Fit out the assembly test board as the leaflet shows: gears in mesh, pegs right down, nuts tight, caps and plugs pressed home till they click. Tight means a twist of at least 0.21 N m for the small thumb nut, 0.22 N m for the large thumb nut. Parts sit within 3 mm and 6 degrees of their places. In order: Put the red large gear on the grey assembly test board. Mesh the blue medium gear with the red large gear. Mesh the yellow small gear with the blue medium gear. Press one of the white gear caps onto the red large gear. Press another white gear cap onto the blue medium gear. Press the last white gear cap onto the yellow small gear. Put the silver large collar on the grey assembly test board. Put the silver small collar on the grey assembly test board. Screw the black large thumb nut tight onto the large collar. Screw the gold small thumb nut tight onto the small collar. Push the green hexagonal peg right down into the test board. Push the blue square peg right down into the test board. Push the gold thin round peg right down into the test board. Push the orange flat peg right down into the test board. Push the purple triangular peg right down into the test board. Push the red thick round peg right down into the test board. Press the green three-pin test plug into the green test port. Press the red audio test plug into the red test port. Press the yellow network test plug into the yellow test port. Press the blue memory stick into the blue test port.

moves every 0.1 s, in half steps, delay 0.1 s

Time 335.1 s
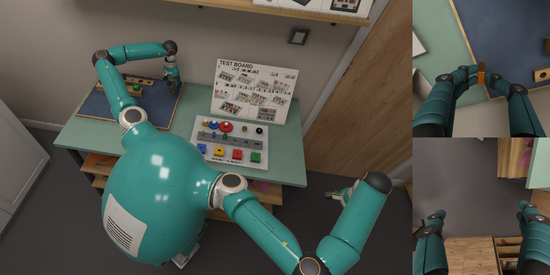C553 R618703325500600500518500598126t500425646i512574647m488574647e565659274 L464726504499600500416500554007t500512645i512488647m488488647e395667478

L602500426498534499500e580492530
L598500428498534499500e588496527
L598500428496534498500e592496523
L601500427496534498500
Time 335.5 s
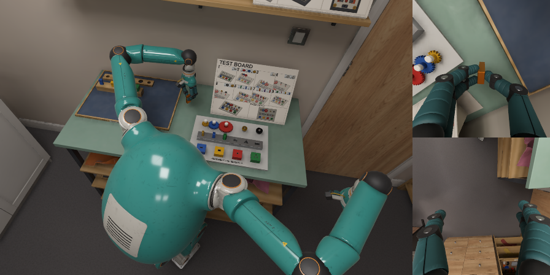C553 R618703325500600500518500598126t500425646i512574647m488574647e565660274 L487726488499600499433500574007t500512645i512488647m488488647e413666484

L601500427499534497500
L601500427499534497500
L602500430498532499500
L602500430498534499500
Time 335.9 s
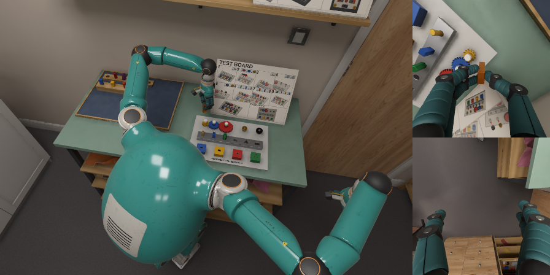C553 R618703325500600500518500598126t500425646i512574647m488574647e565659274 L509726472499600498455501589007t500512645i512488647m488488647e436666487

L602500430499534497500e609500475
L605500429497534496500e613500464
L604500431497534496500
L603500433499534497500
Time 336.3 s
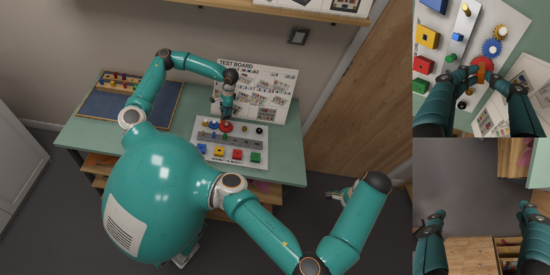C553 R618703325500600500518500598126t500425646i512574647m488574647e565659274 L533726456499600497479503598007t500512645i512488647m488488647e462667482

L604502434499534497500
L603506436499532497500
L601512439499526497500
L595518443500520496500
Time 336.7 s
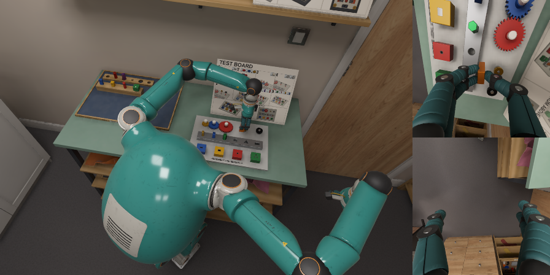C553 R618703325500600500518500598126t500425646i512574647m488574647e565660274 L556727442499600496505504600007t500512645i512488647m488488647e486670468

L573524458500512496500
L548528474
L525526488
L509518496
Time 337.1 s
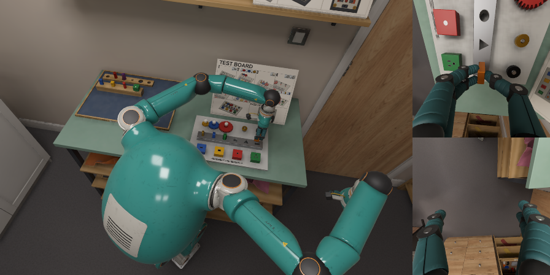C553 R618703325500600500518500598126t500425646i512574647m488574647e565660274 L572732432500600496515504599007t500512645i512488647m488488647e500675453

L502510501500500500500
L500506500
L500502500
hold
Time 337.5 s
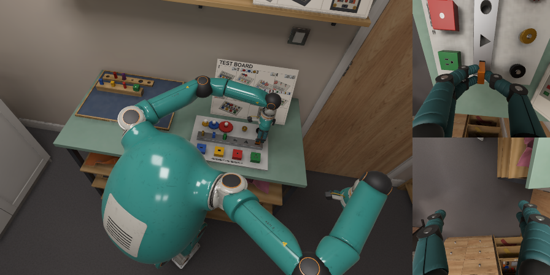C553 R618703325500600500518500598126t500425646i512574647m488574647e565660274 L574734431500600496515504599007t500512645i512488647m488488647e501676452

hold
L500502500503500499500
L501506498
L501508498502500501500
L500510500
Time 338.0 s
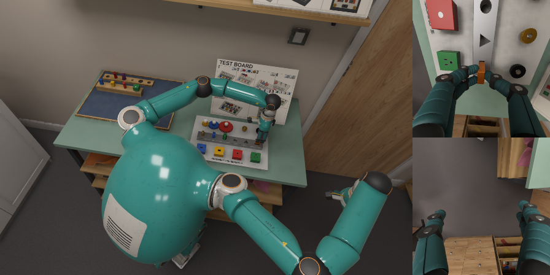C553 R618703325500600500518500598126t500425646i512574647m488574647e565660274 L574735431500600497515503599007t500512645i512488647m488488647e501676452

L500512500
L500512500
hold
hold
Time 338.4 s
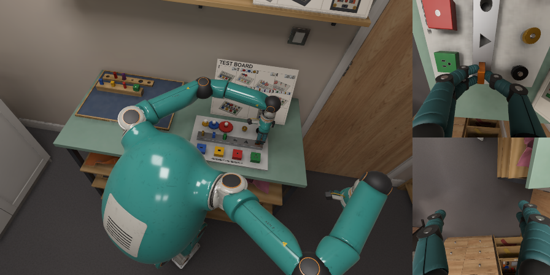C553 R618703325500600500518500598126t500425646i512574647m488574647e565660274 L574738431500600497515503599007t500512645i512488647m488488647e502678451

hold
L500508500
L500516500
L500520500
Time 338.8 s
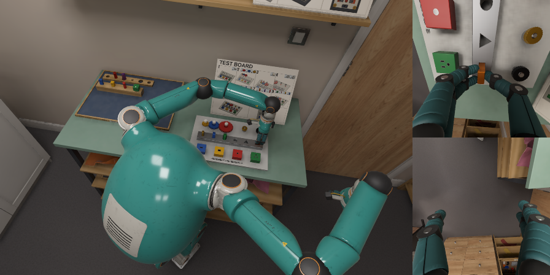C553 R617703325500600500518500598126t500425646i512574647m488574647e565660274 L574739431500600497515503599007t500512645i512488647m488488647e502678451

L500518500
hold
L500504500
hold
L500502500
hold
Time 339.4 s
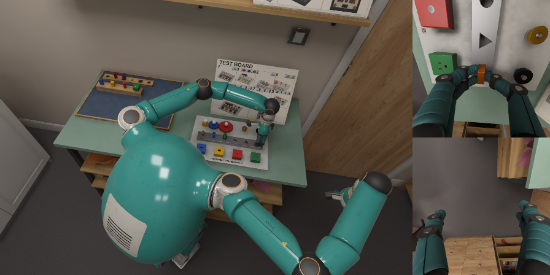C553 R617703325500600500518500598126t500425646i512574647m488574647e565660274 L574741431500600497515503599008t500513646i512488647m488488647e502680451

hold
Lt500494498i500506498m500505498
Lt500501500i500501500m500501500
Lt500501500i500498500m500498500
Lt500502500i500497500m500497500
Lt500503500i500496500m500496500
Lt500507500i500493500m500493500
hold
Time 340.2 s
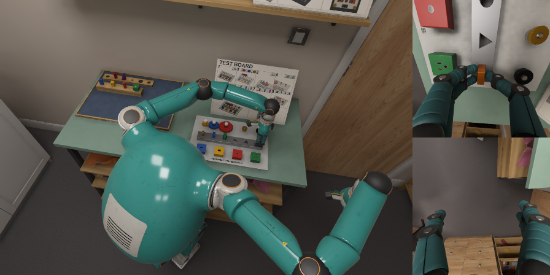C553 R618703325500600500518500598126t500425646i512574647m488574647e565660274 L574741431500600497515503599014t500516646i512485647m488485647e502680452

hold
Lm500499500
hold
L500488500
L500468500
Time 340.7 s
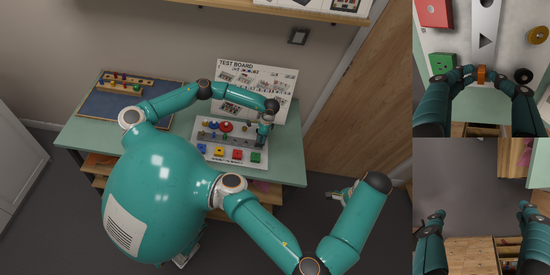C553 R618703325500600500518500598126t500425646i512574647m488574647e565660274 L574741431500600497515503599024t500521646i512480647m488480647e502680452

L493442505
L481418515
L458412532502496501500
L428426549502494501500
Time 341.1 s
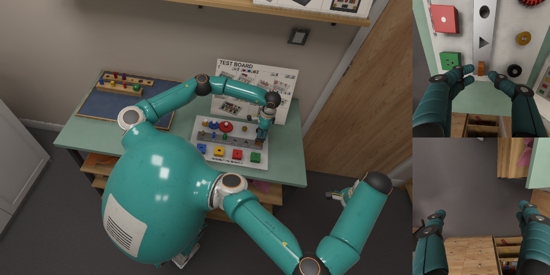C553 R618703325500600500518500598126t500425646i512574647m488574647e565660274 L572729433500600497515503599025t500521646i512480647m488480647e500673453

L407448566500494500500
L398468574499492502500
L395486575499492502500
L393494576499492502500
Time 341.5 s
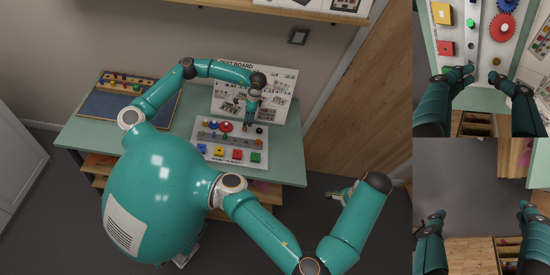C553 R617703325500600500518500598126t500425646i512574647m488574647e565660274 L553717446500600498510502599025t500521646i512480647m488480647e482665469

L393500576499492502500
L391502575501492503500e386494547
L395500572501492503500
L395500572499492502500
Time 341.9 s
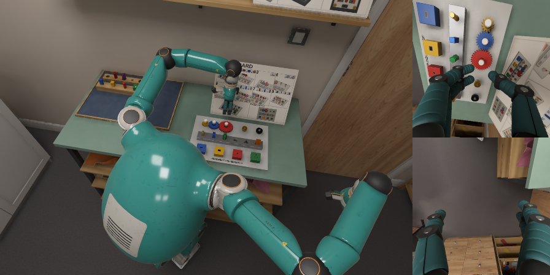C553 R618703325500600500518500598126t500425646i512574647m488574647e565659274 L529716462500600499504501600025t500521646i512480647m488480647e457664483

L392502573499492502500
L391500570502492501500
L392500569502492501500
L391500566499492502500
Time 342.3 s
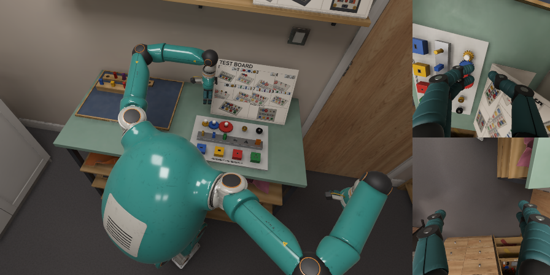C553 R618703325500600500518500598126t500425646i512574647m488574647e565659274 L505716478500600499498501600025t500521646i512480647m488480647e431665487

L389500565499492502500
L388500564502492501500
L387500561502492501500
L385500560502492501500
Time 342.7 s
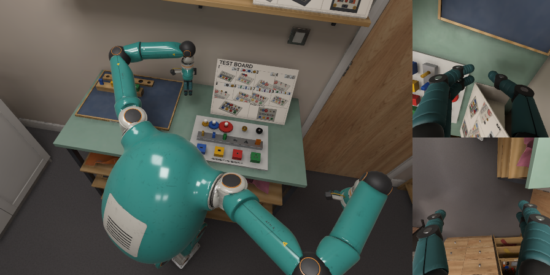C553 R618703325500600500518500598126t500425646i512574647m488574647e565659274 L480716492500600499491501600025t500521646i512480647m488480647e407667483

L383500557502492501500
L383500552500492500500
L382502550500492500500
L380504549502492501500
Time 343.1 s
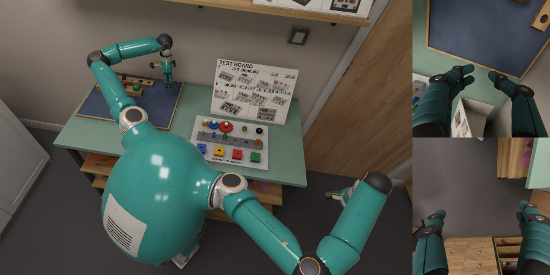C553 R617703325500600500518500598126t500425646i512574647m488574647e565659274 L454716505501600499485501599025t500521646i512480647m488480647e387667472

L384510542502494501500
L390518535502496501500e458504459
L413526526502496501500
L446530516
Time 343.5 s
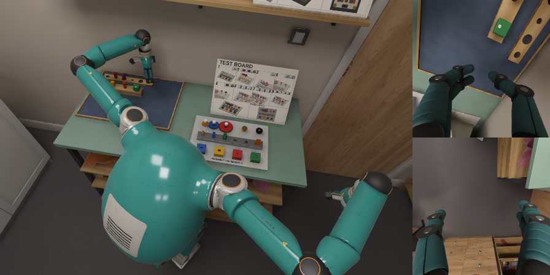C553 R617703325500600500518500598126t500425646i512574647m488574647e565659274 L428719514500600500481500598025t500521646i512480647m488480647e375666461

L471526507
L491512504
hold
hold
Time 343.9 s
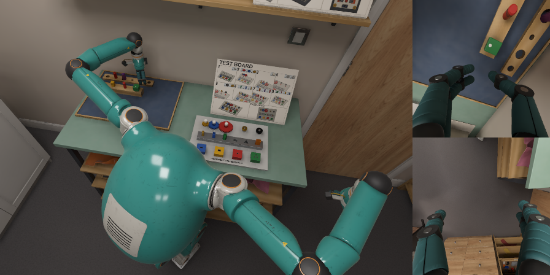C553 R618703325500600500518500598126t500425646i512574647m488574647e565659274 L420724516500600500480500598025t500521646i512480647m488480647e372667458

hold
B499503500
B496509500
L497502501 B492517500
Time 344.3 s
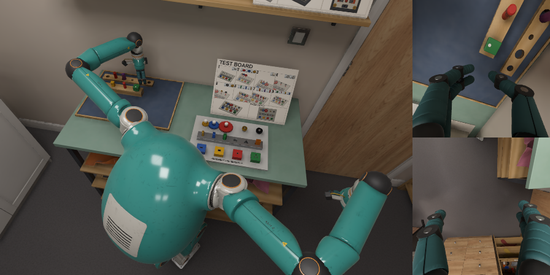C553 R617703325500600500518500598126t500425646i512574647m488574647e565659274 L419723516500600501480499598025t500521646i512480647m488480647e372667458

B490521500
B491519500
B494512500
hold
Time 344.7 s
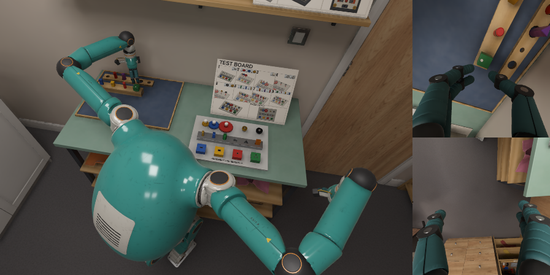C553 R607703327501600500518500598126t500425646i512574647m488574647e556659276 L409724518501600500480500598025t500521646i512480647m488480647e363666460

L505498498499500502500
hold
L500500500
hold
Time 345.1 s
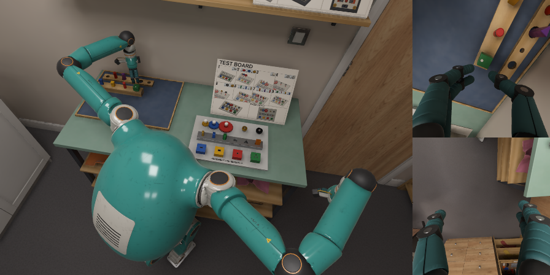C553 R608703327500600500518500598126t500425646i512574647m488574647e555659276 L410724518500600500480500598025t500521646i512480647m488480647e363667461

hold
hold
L489500512t500499500i500501500m500501500
L475500530
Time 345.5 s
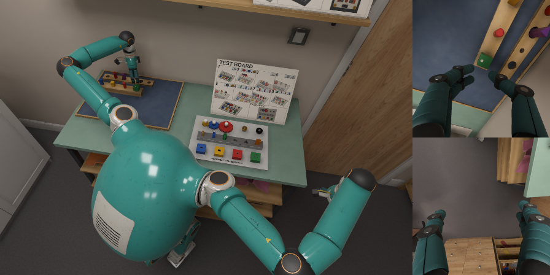C553 R608703327500600500518500598126t500425646i512574647m488574647e555659276 L410724518500600500480500598025t500521646i512480647m488480647e363667461

L458502548
L446504562
L435508574502500501500
L429514580
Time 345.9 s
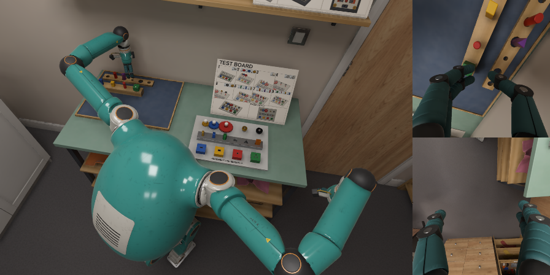C553 R607703327500600500518500598126t500425646i512574647m488574647e555659276 L399724530500600499480501598023t500520646i512480647m488481647e365667463

L431522576
L439528569504500502500
L456532551
L472532530
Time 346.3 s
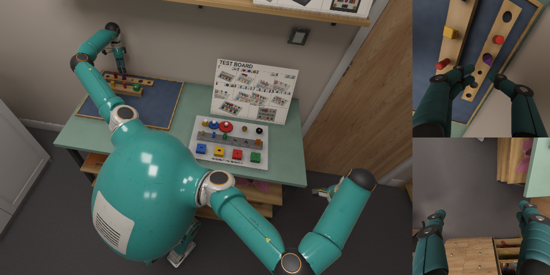C553 R607703327500600500518500598126t500425646i512574647m488574647e555659276 L385729545500600500480500598023t500520646i512481647m488481647e372669471

L484526516
L496518507
L499508502
L500502500
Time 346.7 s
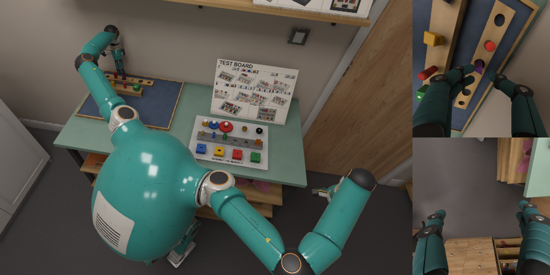C553 R607703327500600500518500598126t500425646i512574647m488574647e555659276 L382734549499600501480499598023t500520646i512481647m488481647e375671474

L500502500
hold
L500500500
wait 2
L500512500501502498500
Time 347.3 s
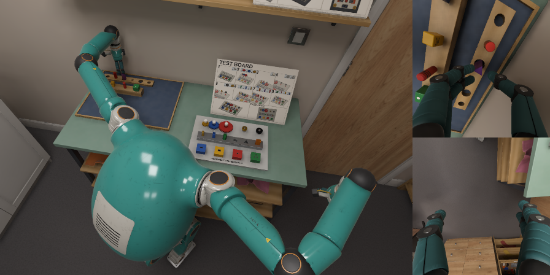C553 R607703327500600500518500598126t500425646i512574647m488574647e555659276 L382735549499600501480499598023t500520646i512481647m488481647e374672474

L501524498499502497500
L501528498
L502528501
L500520500
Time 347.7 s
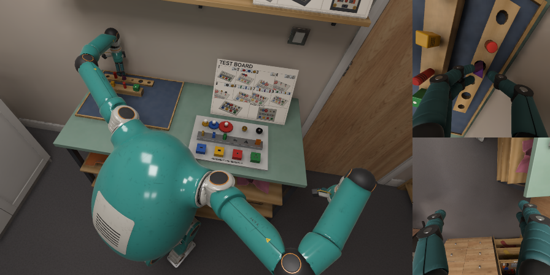C553 R607703327500600500518500598126t500425646i512574647m488574647e555659276 L383739548500600501481499598023t500520646i512481647m488481647e374672474

L500512500
L500506500
L500504500
hold
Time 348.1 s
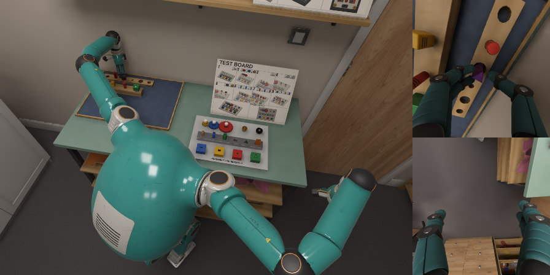C553 R607703327500600500518500598126t500425646i512574647m488574647e555659276 L383742549500600501481499598023t500520646i512481647m488481647e375673475

hold
hold
Lt500494500i500506500m500506500
hold
Lt500494500i500506500m500506500
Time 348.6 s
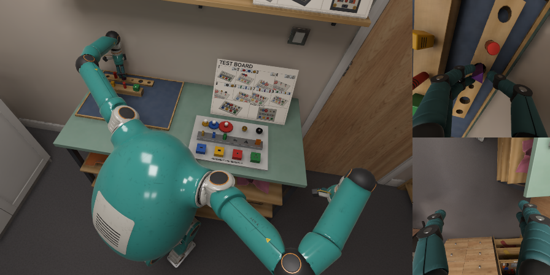C553 R607703327500600500518500598126t500425646i512574647m488574647e555659276 L383742548500600501481499598017t500518646i512483647m488483647e375673475

Lt500494500i500506500m500506500
Lt500494500i500506500m500506500
Lt500494499i500506499m500506499
Lt500499499i500507499m500501499
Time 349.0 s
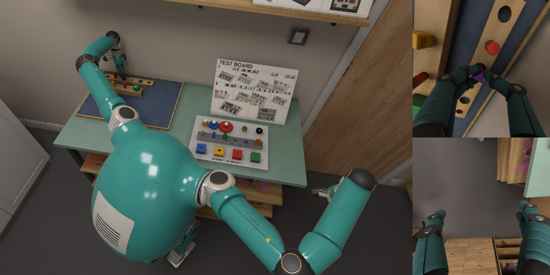C553 R607703327500600500518500598126t500425646i512574647m488574647e555659276 L383742549500600501481499598004t500511646i512490647m488490647e375673475

Lt500495498i500504498m500505498
Lt500490496i500507497m500508497
Lt500489495i500506497
hold
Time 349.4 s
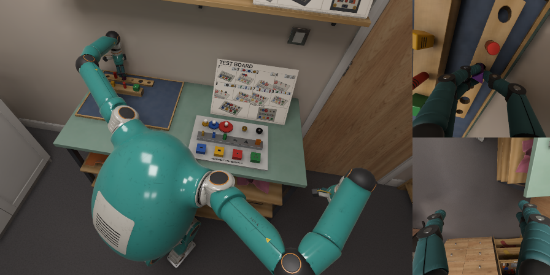C553 R607703327500600500518500598126t500425646i512574647m488574647e555659276 L383742549500600501481499598001t500510646i512492647m488491647e375673475

Li500507497
Lt500491496
Lm500508497
hold
L500492500
L500480500
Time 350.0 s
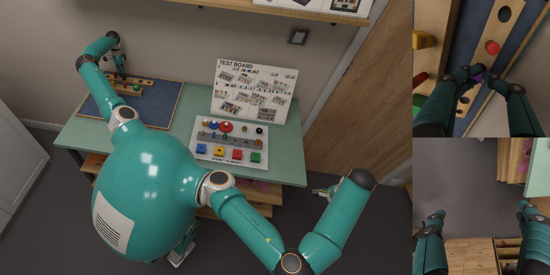C553 R607703327500600500518500598126t500425646i512574647m488574647e555659276 L383742548500600501481499598001t500509645i512492647m488491647e375673475

L505464496500502500500
L514448492
L536444481500504500500
L570452463500510500500
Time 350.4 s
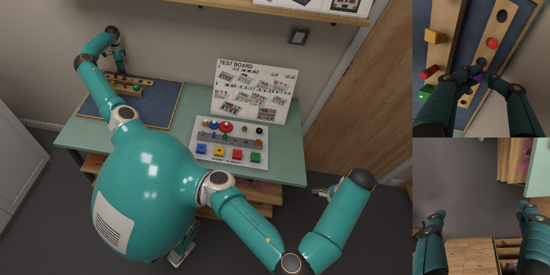C553 R607703327500600500518500598126t500425646i512574647m488574647e555659276 L385733547500600501482499598001t500509645i512492647m488491647e374671473

L593464450499516502500
L601476444497522501500
L605486441498524499500t500490496i500508497
L607494438498524499500t500489495i500509496m500509496
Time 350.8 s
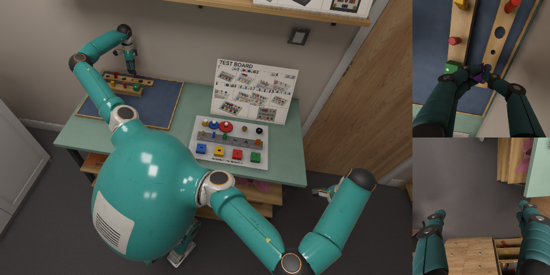C553 R607703327500600500518500598126t500425646i512574647m488574647e555659276 L405726536500600501495499600001t500509645i512492647m488491647e371668470

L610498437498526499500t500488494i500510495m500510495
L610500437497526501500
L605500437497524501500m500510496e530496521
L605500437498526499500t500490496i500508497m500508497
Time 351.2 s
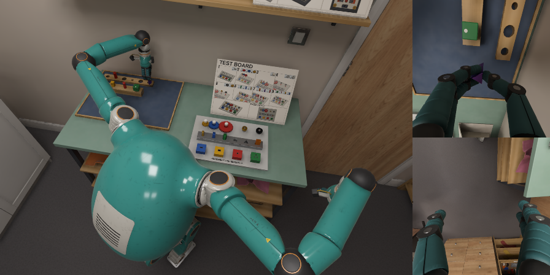C553 R607703327500600500518500598126t500425646i512574647m488574647e555659276 L430725522499600500515500599000t500509645i512492646m488492646e373668472

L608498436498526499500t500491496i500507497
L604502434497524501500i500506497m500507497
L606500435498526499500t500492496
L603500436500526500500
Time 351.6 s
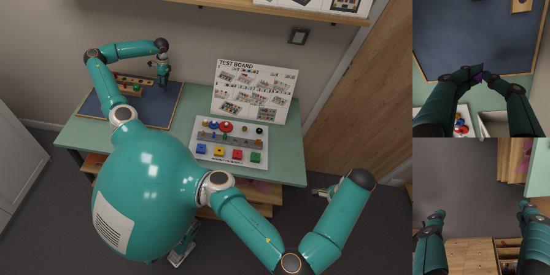C553 R607703327500600500518500598126t500425646i512574647m488574647e555659276 L453725508498600500534500594000t500509645i512492646m488492646e384668479

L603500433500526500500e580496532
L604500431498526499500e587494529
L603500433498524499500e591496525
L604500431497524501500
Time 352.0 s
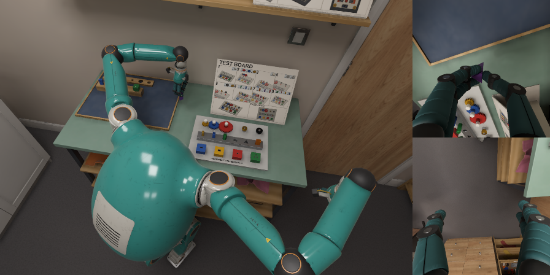C553 R607703327500600500518500598126t500425646i512574647m488574647e555659276 L477725493498600500552501586000t500509645i512492646m488492646e401667486

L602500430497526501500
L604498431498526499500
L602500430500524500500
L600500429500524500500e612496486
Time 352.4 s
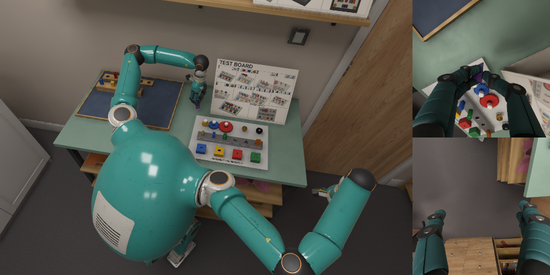C553 R607703327500600500518500598126t500425646i512574647m488574647e555659276 L500725478497600500567502574000t500509645i512492646m488492646e424668490

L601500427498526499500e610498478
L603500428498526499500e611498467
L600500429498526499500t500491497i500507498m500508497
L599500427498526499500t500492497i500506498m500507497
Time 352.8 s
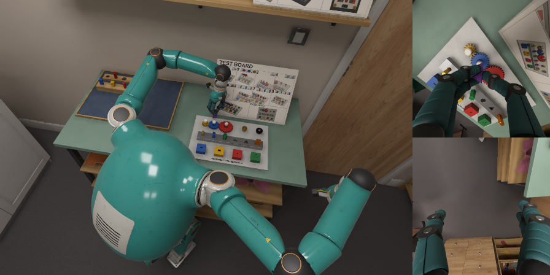C553 R607703327500600500518500598126t500425646i512574647m488574647e555660276 L525725461496600499582504557000t500509645i512492646m488492646e456668483

L599502427499524497500t500490496i500507498m500508497
L598504424499524497500t500489495i500508496m500509496
L595508426498522499500t500488494i500509496m500510496
L590514431500518500500
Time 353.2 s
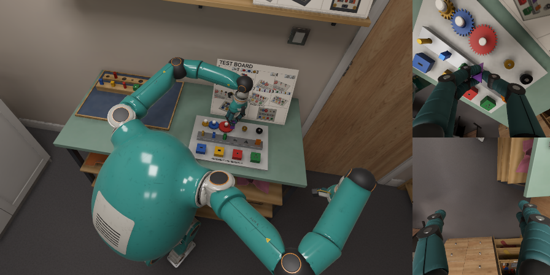C553 R607703327500600500518500598126t500425646i512574647m488574647e555660276 L545726446496600499590504543000t500509645i512492646m488492646e473669472

L577522442501512498500
L558528456
L534526475
L515522490t500490496i500508497m500509496
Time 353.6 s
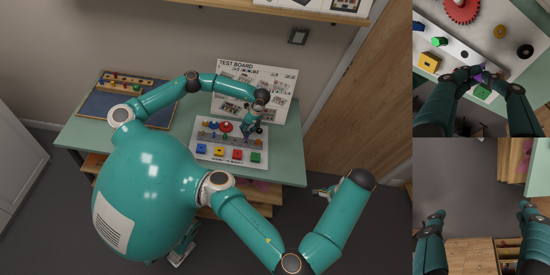C553 R608703327500600500518500598126t500425646i512574647m488574647e555660276 L560732434496600499593504536000t500508645i512492646m488492646e491674454

L503514499t500492497i500506498m500507497
L499508502
hold
hold
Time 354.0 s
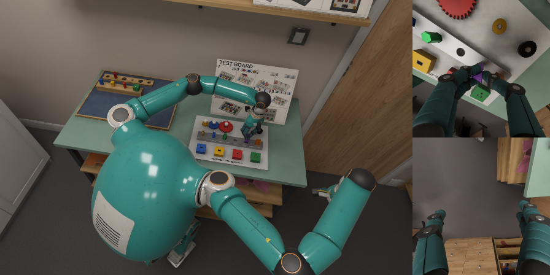C553 R607703327500600500518500598126t500425646i512574647m488574647e555660276 L561734434496600499593504536000t500509645i512492647m488492646e491676454

L500500500
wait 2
L501504498499502502500
L503508499
L503510499
L500508500
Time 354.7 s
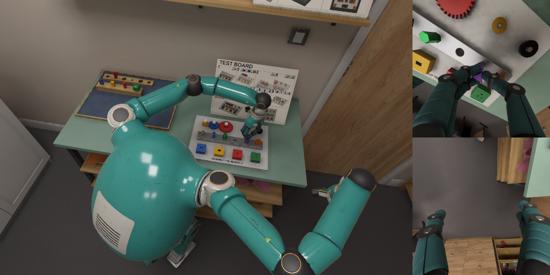C553 R607703327500600500518500598126t500425646i512574647m488574647e555660276 L561735434496600499593505536000t500509645i512492647m488492646e491676453

L500510500
L500512500
hold
L500510500499500502500t500491496i500507497m500508497
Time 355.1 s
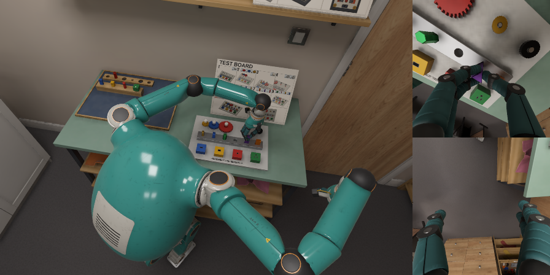C553 R607703327500600500518500598126t500425646i512574647m488574647e555660276 L561736434496600499593504536000t500509645i512492647m488492646e491677454

Lt500489495i500508497m500509497
Lt500488494i500509496m500510496
Lt500492496i500506497m500507497
Li500507497
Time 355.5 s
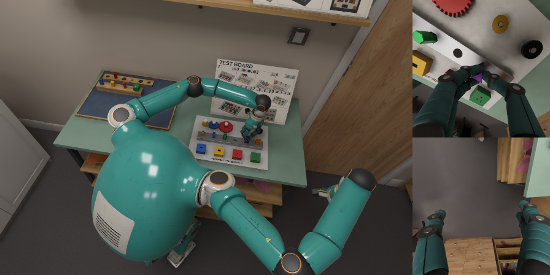C553 R608703327500600500518500598126t500425646i512574647m488574647e555660276 L561737434495600499593505536000t500509645i512492646m488492647e492678453

hold
L500506500
L500516500
L500520500
